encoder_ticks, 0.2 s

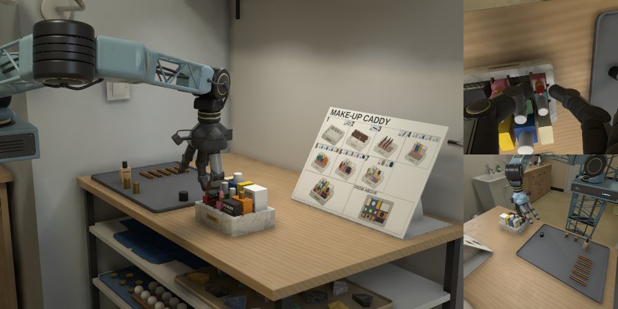R joints 84 78 81 115 -79 75 -56, 570 -277 96, 1 7 -100, 9 99 7, 23, tips 0 -24 176, 30 123 158, 0 22 179, -30 123 159. Torso joints 532. Camera -156 -1680 544, 48 85 -22, 87 -50 -1
3000,2934,2972,3359,1148,2899,1410,23,0,-24,176,30,123,158,0,22,179,-30,123,159,532

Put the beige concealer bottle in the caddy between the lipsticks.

3003,2912,2996,3365,1177,2911,1408,24,0,-25,176,30,125,157,0,22,178,-30,125,157,531
